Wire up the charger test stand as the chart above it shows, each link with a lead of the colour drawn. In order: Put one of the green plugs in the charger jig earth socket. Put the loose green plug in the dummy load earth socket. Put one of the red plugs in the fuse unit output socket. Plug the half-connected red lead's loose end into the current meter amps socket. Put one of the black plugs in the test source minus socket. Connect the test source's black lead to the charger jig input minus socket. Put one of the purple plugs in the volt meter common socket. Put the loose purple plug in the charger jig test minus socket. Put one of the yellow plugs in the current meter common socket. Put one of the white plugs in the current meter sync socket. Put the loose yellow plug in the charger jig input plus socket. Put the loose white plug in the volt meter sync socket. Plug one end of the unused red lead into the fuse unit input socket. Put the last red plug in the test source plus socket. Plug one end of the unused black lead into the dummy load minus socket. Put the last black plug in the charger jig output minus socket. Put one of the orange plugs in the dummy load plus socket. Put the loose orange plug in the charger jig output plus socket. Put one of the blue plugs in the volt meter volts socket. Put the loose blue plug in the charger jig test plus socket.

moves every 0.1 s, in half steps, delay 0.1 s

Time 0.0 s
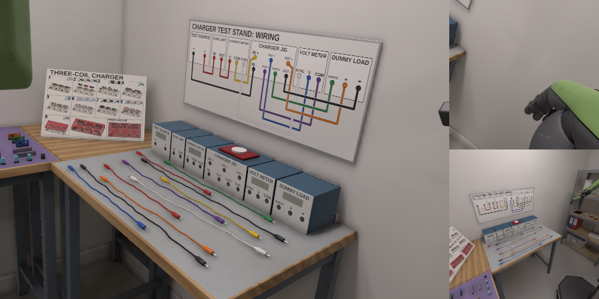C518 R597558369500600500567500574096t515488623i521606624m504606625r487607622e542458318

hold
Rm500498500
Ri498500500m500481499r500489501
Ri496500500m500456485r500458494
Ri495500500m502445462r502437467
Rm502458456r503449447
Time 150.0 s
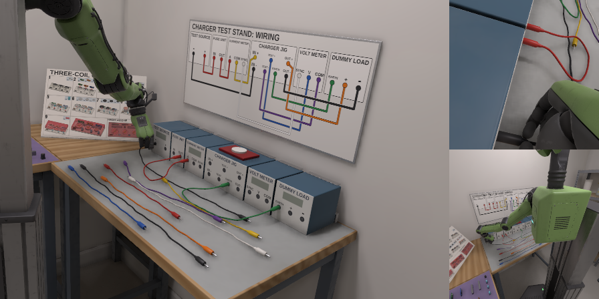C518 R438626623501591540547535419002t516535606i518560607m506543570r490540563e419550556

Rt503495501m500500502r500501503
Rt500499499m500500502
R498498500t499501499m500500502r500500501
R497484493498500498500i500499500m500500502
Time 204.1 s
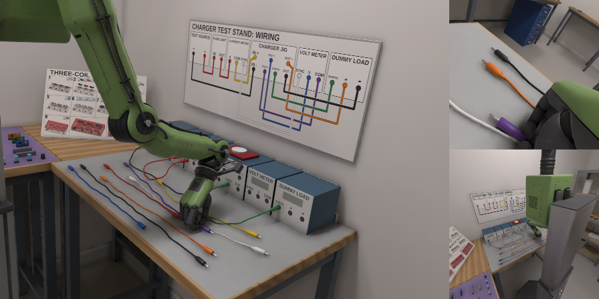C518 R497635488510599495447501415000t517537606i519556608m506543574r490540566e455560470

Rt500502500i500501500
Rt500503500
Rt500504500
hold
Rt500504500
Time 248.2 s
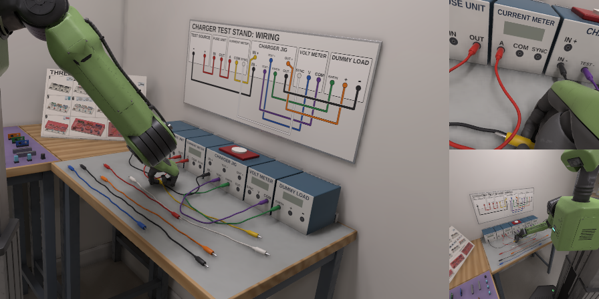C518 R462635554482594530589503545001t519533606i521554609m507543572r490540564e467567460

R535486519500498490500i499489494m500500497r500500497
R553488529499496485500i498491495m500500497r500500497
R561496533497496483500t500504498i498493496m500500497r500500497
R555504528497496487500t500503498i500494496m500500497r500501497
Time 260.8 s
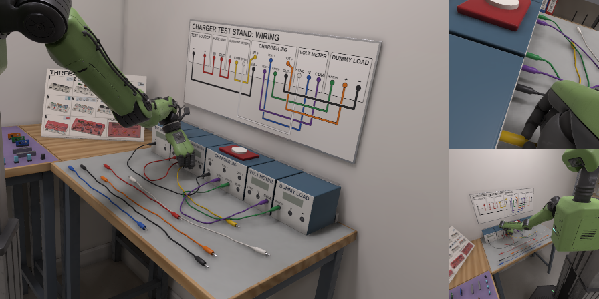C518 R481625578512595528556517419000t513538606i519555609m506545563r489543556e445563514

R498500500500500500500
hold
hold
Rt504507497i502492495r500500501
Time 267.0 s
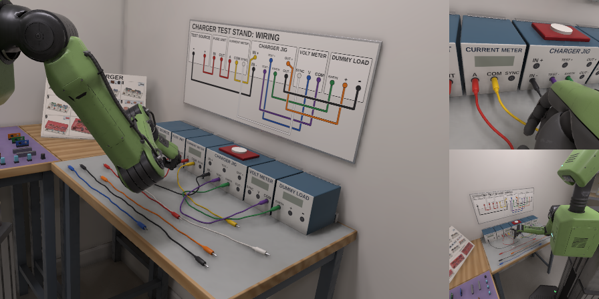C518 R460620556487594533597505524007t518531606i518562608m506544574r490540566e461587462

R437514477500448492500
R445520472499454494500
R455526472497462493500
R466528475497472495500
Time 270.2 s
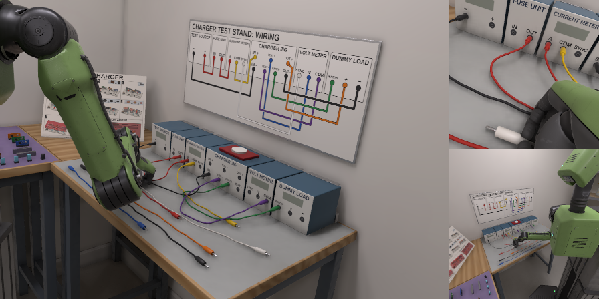C518 R442635550477595520576504565000t518537606i520553607m506544572r490540563e451592452

R500464498i500494497m500500497r500500497
R500446500503502496500t500506497m500500497
R500442500503502495500t500504498i500496498m500500497r500500497
R500460500t500503499i500497499m500500497r500501497
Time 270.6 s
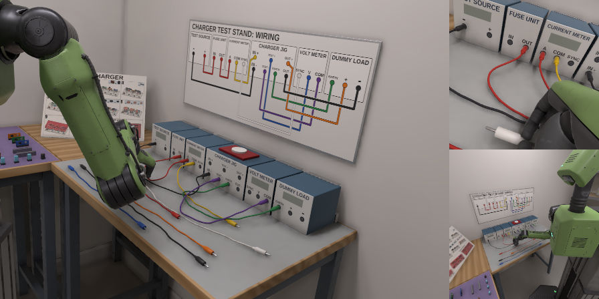C518 R442626550480595522577501564000t518537606i519553607m507544569r490540560e454591453

R498484500m500500497
Rm500500497r500501499
Ri501496498r500501499
R500500500
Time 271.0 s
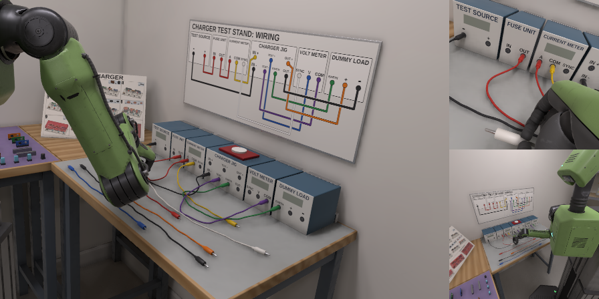C518 R442624550481596522577501564000t517537607i519553608m507544565r490542558e454590453

R504498503502506502500
R509498508504516509500
R515496515509528516500
R523492519510540520500
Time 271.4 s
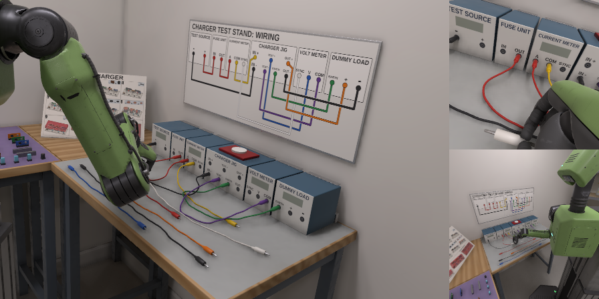C518 R443624552478594527583503556000t517537607i519553608m507544565r490542557e455590454

R528488520510548522500
R531486519508554522500
R534488515506556520500
R536488512503556517500
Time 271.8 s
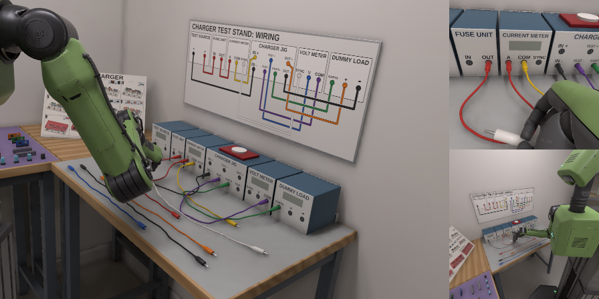C518 R449621556476588541596515523000t517537607i519553608m507544565r490542557e456590460

R537490508499558514500
R536488503495558513500
R536490501494558511500
R538492502494558509500
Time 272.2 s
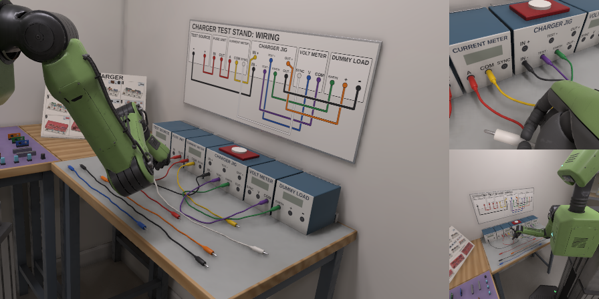C518 R457619558487587548595524483000t517537607i519553608m507544565r490542557e454590469

R544494505492560507500
R552498513493560505500
R559506520493558503500
R568518526493554503500
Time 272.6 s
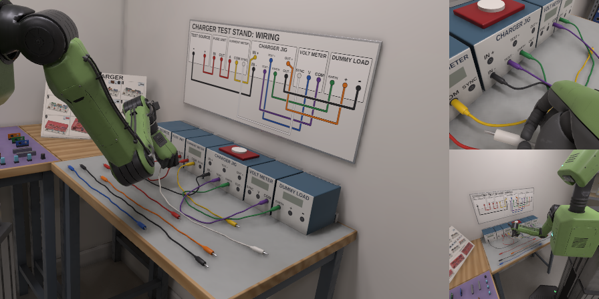C518 R468619560503589546579527444000t517537607i519553608m507544565r490542557e453588482

R568524528491546502500
R556528526491534504500t501505498
R540526523491520504500t501506497i501495497
R527520518493510503500m500501499r500501499
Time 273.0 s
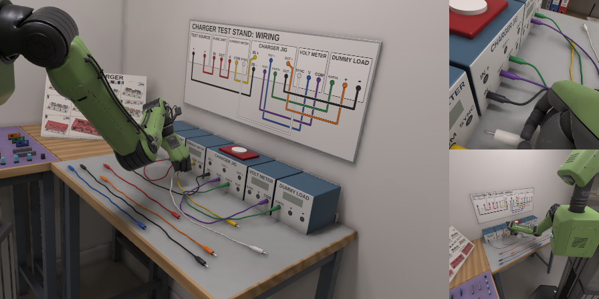C518 R479625566511592538561524424000t517537607i519553608m507544565r490542557e452583494

R518512514t501507496i501494496
R509504506498500500500t501506497i501494497m500501498
Rt500504498i500496498m500500499
R500498500500500500500m500499500
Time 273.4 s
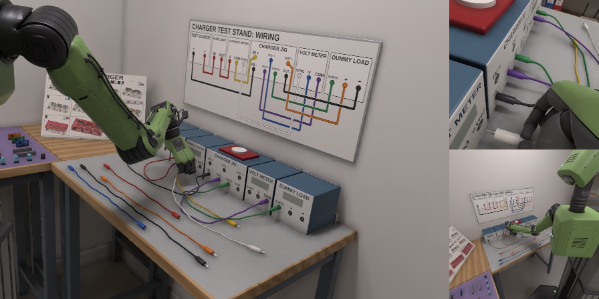C518 R482626567510593536560523423000t517537607i520553608m507545563r490543556e452582497

Rm500499501r500499501
Rt501504498m500500502
hold
R500500498500502500500
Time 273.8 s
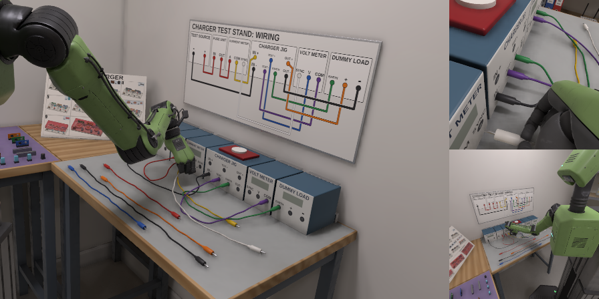C518 R482626567511592537560524423000t517537607i519553608m507545565r490542557e452582497

R502498498500506500500
R502496498498508500500
R504496501
R505500503
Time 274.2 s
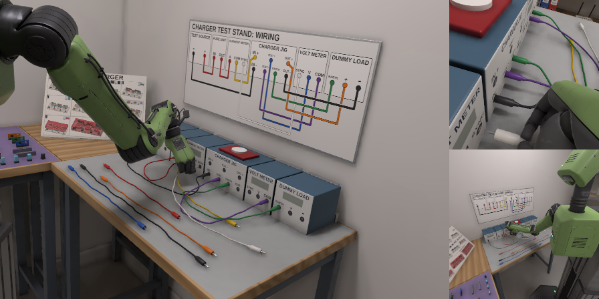C518 R482626567512593535556523421000t517537607i519553608m507545565r490542557e452581498

R507500506500500500500
R505500507
R505500505
R503500505
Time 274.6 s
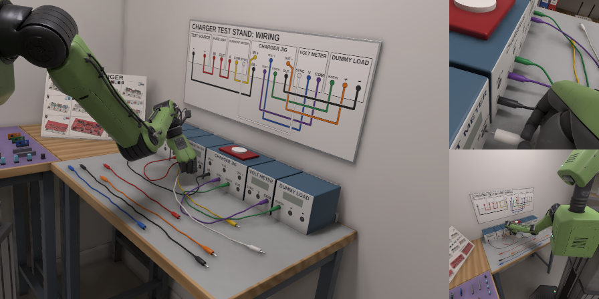C518 R484626568512593535556523421000t517537607i519553608m507545565r490542557e452580499

hold
hold
hold
R507500506500500500500
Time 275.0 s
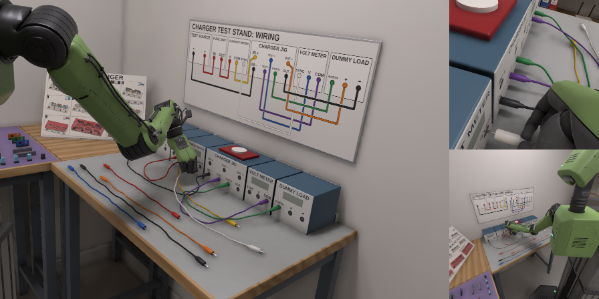C518 R484626569512593536556523421000t517537607i519553608m507545565r490542557e452580500

R514498511498500502500
R515498515
R515498515t501505497i501495497m500500499
R517496518502498500500t502506497i501494497r500501499
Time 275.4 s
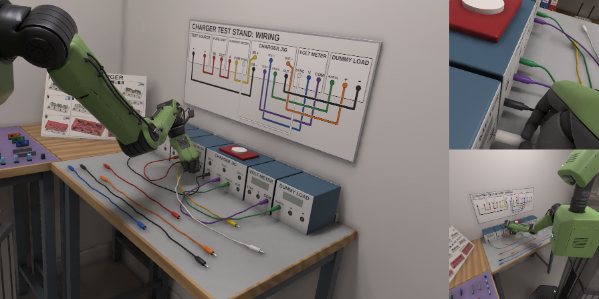C518 R486626570510593534556523420000t516537606i519553608m507545565r490542557e452578502

R519496518t502507497m500500498
R517496516t502508496i501492496
R521496519
R521496519i502491495r500500499
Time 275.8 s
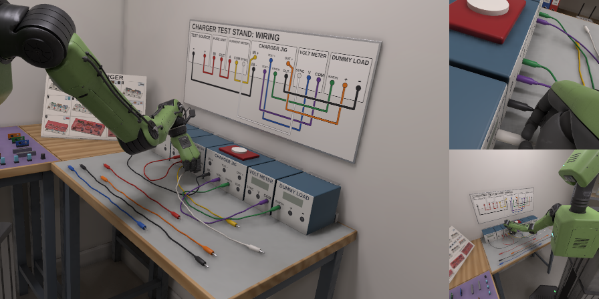C518 R486625571510593534556523421000t516538607i519554608m507545563r490543556e452577503

R519496518
R512498511
R505500505502500498500
R505500505
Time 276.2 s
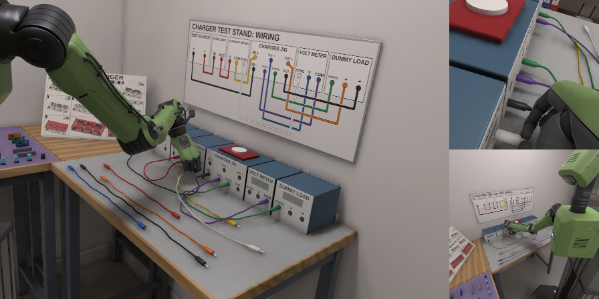C518 R486626570510593535556523421000t517538607i520554608m507545563r490543556e452578502

R505498505
hold
hold
R502502500
hold
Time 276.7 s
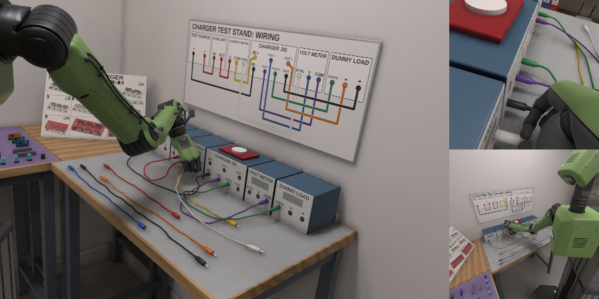C518 R486626570511593535556523421000t517538607i520553608m507545563r490543556e452578502

hold
hold
hold
R500500500
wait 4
Rt501505497i500495497m500500502r500499502
Rt501499499i499503499m500499507r500499505
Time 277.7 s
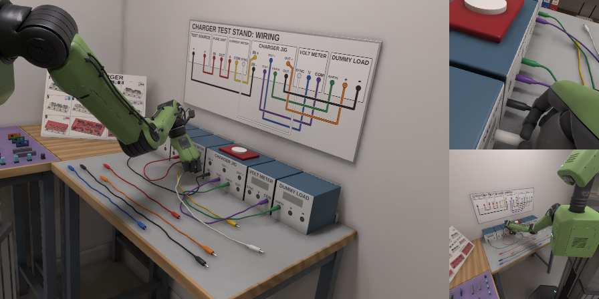C518 R486626570511593535556523421000t517537607i520553608m507545563r490543556e452579502

Rt500495501i498508500m500499507r500498509
Rt500494501i498510500m500500506r500498508
Rt500495501m499500506r500499505
Rt500498499i499503500r500500502
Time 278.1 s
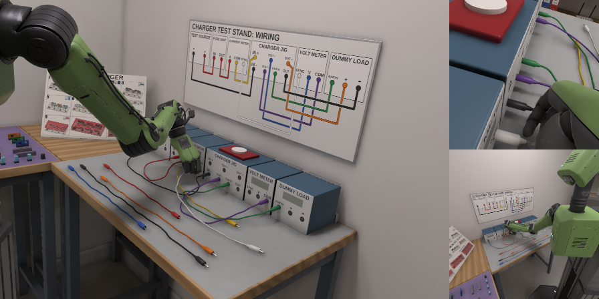C518 R486626570511593535556523421006t517532607i518562608m506544572r490540565e452579502

Rm500500502r500500501
R498496498m500500501
R495478493501500496500
R491458486504498493500
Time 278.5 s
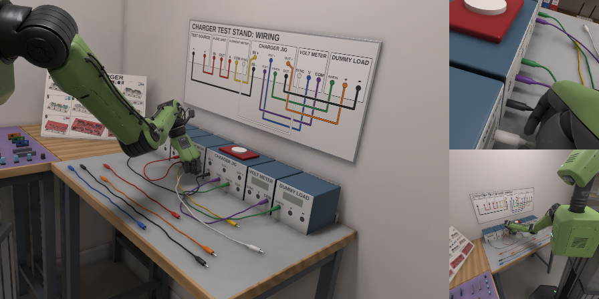C518 R486624570511593535557523421007t517531606i518563608m506543574r490540566e453579501

R479448481513494488500
R465454482519490490500
R439476498525494497500
R419500514525502507500
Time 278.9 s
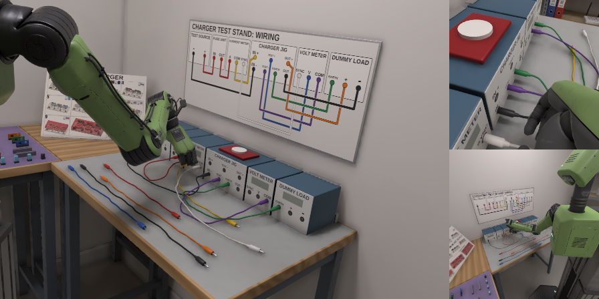C518 R479615567515587547562529427007t517531606i518563608m506543574r490540566e454583493

R417512524524512513500
R432510525520518514500
R459504518512512511500
R482502507
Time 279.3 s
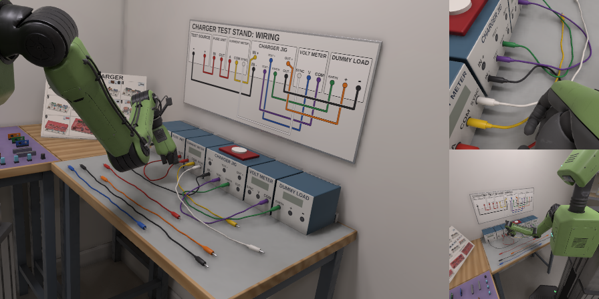C518 R465617572513581557552544427007t517531606i518563608m506543574r490540566e446587493

hold
hold
R500498502500500500500
R500490502e500490502
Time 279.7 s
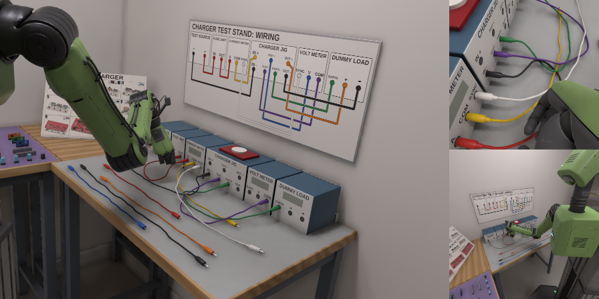C518 R465617572512581557552544427007t517531606i518563608m506543574r490540566e446587493

R500476500e500476502
R500462500e500462500
R500448498e502454502
R500442500e501452504
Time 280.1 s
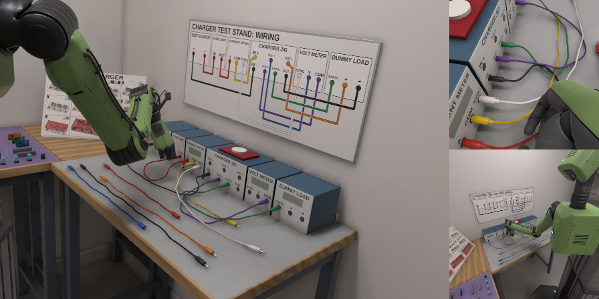C518 R465610572512581557552544427007t517531606i518563608m506543574r490540566e446580494

R500450500e502454502
R500456500e500456502
R500460500e500456500
R500456500e500456500
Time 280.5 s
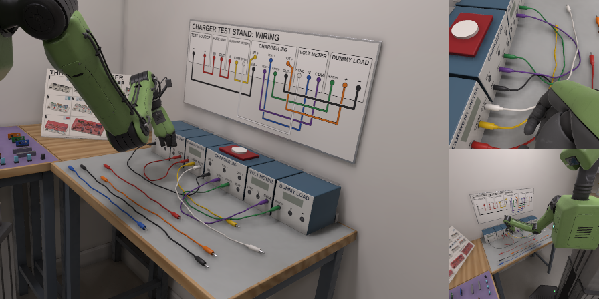C518 R465600572512581557552544427007t517531606i518563608m506543574r490540566e446571494

R500458500e500456500
R500466498e498458498
Re498474498
R500496500
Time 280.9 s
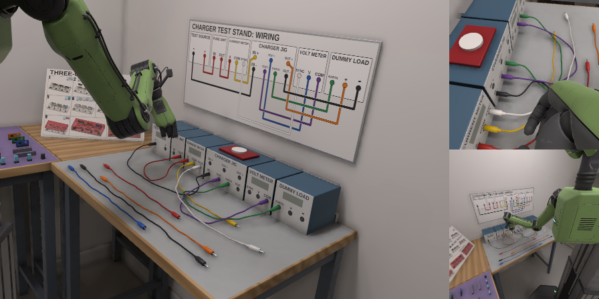C518 R465593572512581557552544427007t517531606i518563608m506543574r490540566e446563493

hold
hold
hold
hold
B502500495
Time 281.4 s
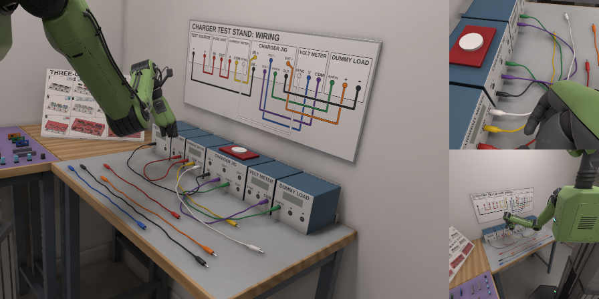C518 R465593572512581557552544427007t517531606i518563608m506543574r490540566e446563494

B507500484
R500500500 B514500470
R502502500 B520499456
B525499444
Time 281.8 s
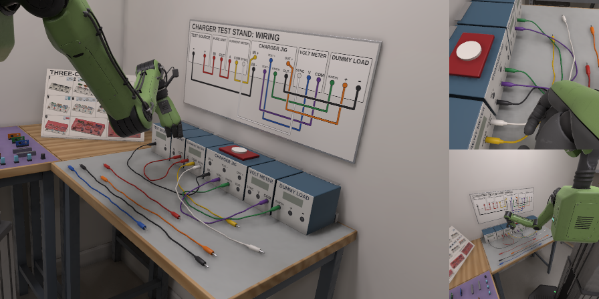C518 R474593569517581557546544423007t517531606i518563608m506543574r490540566e450563493

B529498435
B533498428
B535498423
R502500500500502500500 B536497421
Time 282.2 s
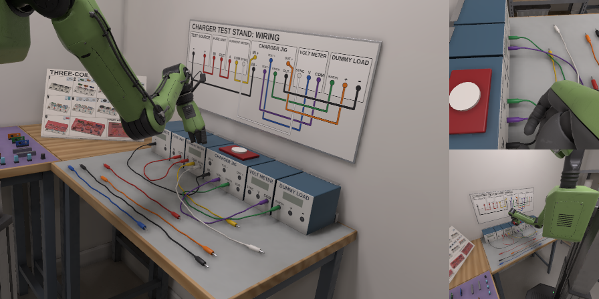C518 R499593559528581552530544415007t517531606i518563608m506543574r490540566e459563489

B536497420
B535497423
B532498430
B529498436
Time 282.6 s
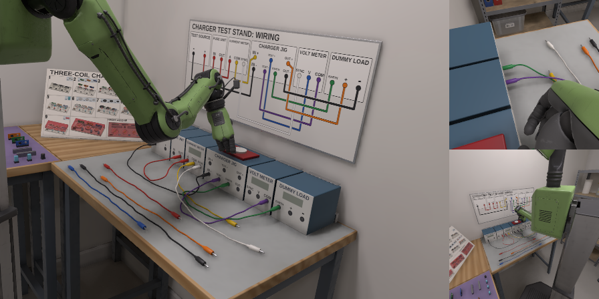C518 R523593543539581544510544411007t517531606i518563608m506543574r490540566e469563483

B525498446
B520499457
R498498500 B514499471
R496498499500498500500 B507499483
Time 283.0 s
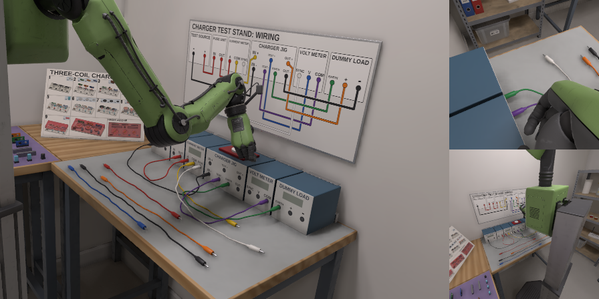C518 R536593531544581539498544410007t517531606i518563608m506543574r490540566e474563478

R496498499 B502499489
R496498499 B500499480
R498498498 B500499463
B500499452
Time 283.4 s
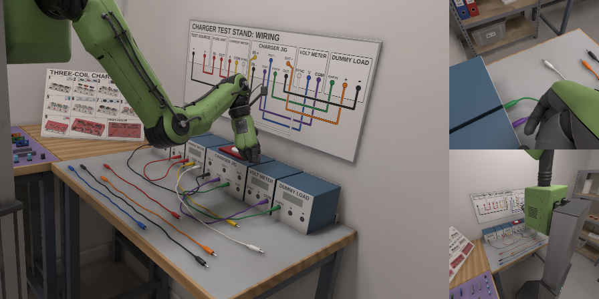C518 R538593522546581537494544410007t517531606i518563608m506543574r490540566e474563473

B500499456
B500499471
hold
R499500506
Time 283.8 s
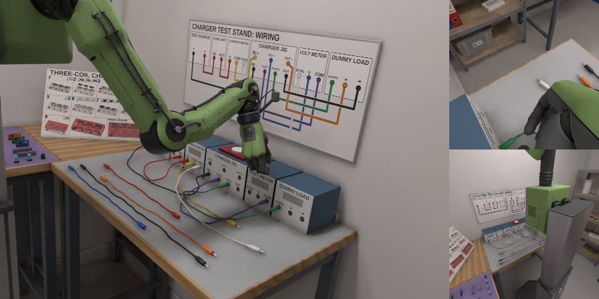C518 R542593507549581532486544411007t517531606i518563608m506543574r490540566e473563465

R499500504
hold
hold
hold
